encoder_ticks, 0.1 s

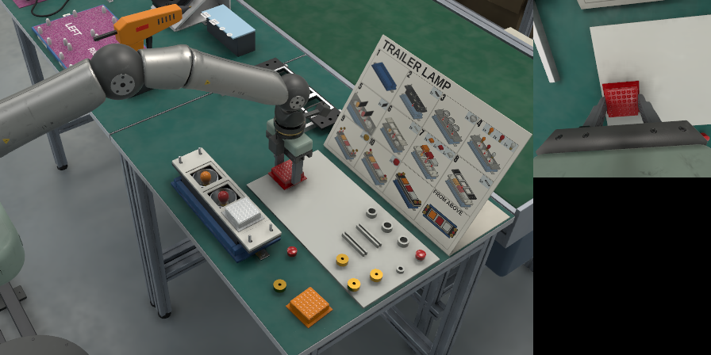R joints 13 66 -4 51 4 63 -16, 717 -176 34, 0 0 -100, -1 -100 0, 54. Torso joints 515. Base. Camera 39 -1030 1089, 42 58 -70, 81 -58 1
2192,2797,1998,2631,2099,2767,1864,54,515,0,0,2048

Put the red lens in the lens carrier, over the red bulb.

2195,2722,1998,2731,2098,2744,1855,51,515,0,0,2048
